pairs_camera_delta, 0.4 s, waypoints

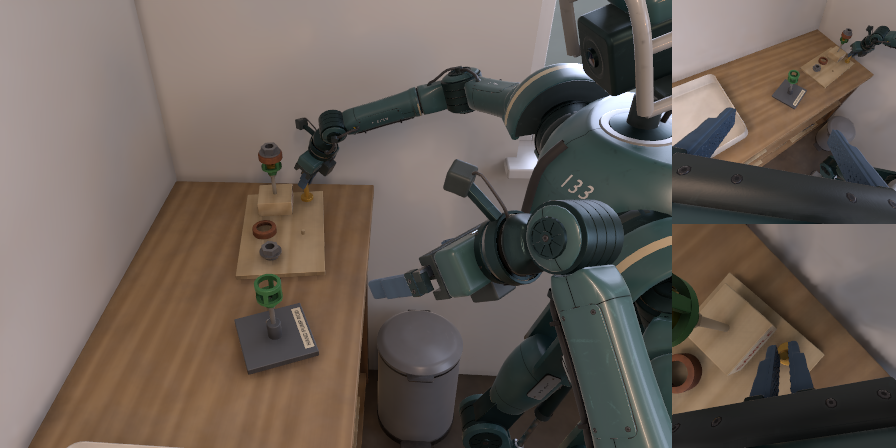R -78 -108 1530, -34 55 77, 57 -53 63, 12. L 94 49 683, -52 18 84, 76 -35 55, 110. Base. Camera 905, -4 -79 -61

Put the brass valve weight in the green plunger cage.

R: position x=-5 y=-18 z=-64 rotation rx=-0.1 ry=-2.5 rz=-1.7 grip=-5 | L: position x=+0 y=+0 z=+0 | base forward=+0 left=+0 turn_left=+0.0
